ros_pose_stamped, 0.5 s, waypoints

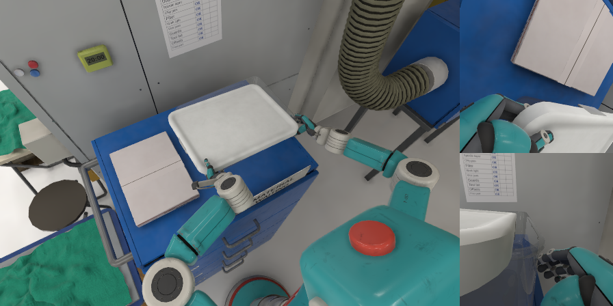R 423 -339 46, 62 54 -57, 74 -65 18, 50, tips 10 1 82, 14 61 83, 3 61 82, -8 61 80, -18 62 71. L 444 -27 125, 95 -30 -6, 2 -13 99, 0, tips 10 -26 81, 14 -33 81, 3 -33 81, -7 -33 79, -17 -33 71. Camera 169 144 707, 38 -35 -86, -64 -77 3
right_pose: {position: {x: 0.4227, y: -0.3388, z: 0.0457}, orientation: {x: -0.791, y: -0.402, z: -0.448, w: 0.112}}
right_gripper: {position: 0.0501}
right_thumb: {thumb_x: 0.0098, thumb_y: 0.0013, thumb_z: 0.0819}
right_index: {index_x: 0.0137, index_y: 0.0614, index_z: 0.0830}
right_middle: {middle_x: 0.0030, middle_y: 0.0612, middle_z: 0.0823}
right_ring: {ring_x: -0.0082, ring_y: 0.0611, ring_z: 0.0804}
right_little: {little_x: -0.0182, little_y: 0.0617, little_z: 0.0711}
left_pose: {position: {x: 0.4436, y: -0.0271, z: 0.1247}, orientation: {x: 0.611, y: 0.397, z: 0.436, w: 0.528}}
left_gripper: {position: 0.0000}
left_thumb: {thumb_x: 0.0105, thumb_y: -0.0263, thumb_z: 0.0808}
left_index: {index_x: 0.0141, index_y: -0.0333, index_z: 0.0812}
left_middle: {middle_x: 0.0033, middle_y: -0.0331, middle_z: 0.0806}
left_ring: {ring_x: -0.0075, ring_y: -0.0325, ring_z: 0.0790}
left_little: {little_x: -0.0174, little_y: -0.0326, little_z: 0.0712}

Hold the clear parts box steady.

right_gripper: {position: 0.0500}
right_thumb: {thumb_x: 0.0098, thumb_y: 0.0016, thumb_z: 0.0819}
right_index: {index_x: 0.0137, index_y: 0.0613, index_z: 0.0831}
right_ring: {ring_x: -0.0082, ring_y: 0.0617, ring_z: 0.0799}
right_little: {little_x: -0.0183, little_y: 0.0615, little_z: 0.0711}
left_pose: {position: {x: 0.4435, y: -0.0272, z: 0.1249}, orientation: {x: 0.612, y: 0.397, z: 0.436, w: 0.528}}
left_gripper: {position: 0.0254}
left_thumb: {thumb_x: 0.0103, thumb_y: -0.0082, thumb_z: 0.0814}
left_index: {index_x: 0.0140, index_y: -0.0532, index_z: 0.0822}
left_middle: {middle_x: 0.0041, middle_y: -0.0508, middle_z: 0.0822}
left_ring: {ring_x: -0.0054, ring_y: -0.0509, ring_z: 0.0802}
left_little: {little_x: -0.0190, little_y: -0.0497, little_z: 0.0728}
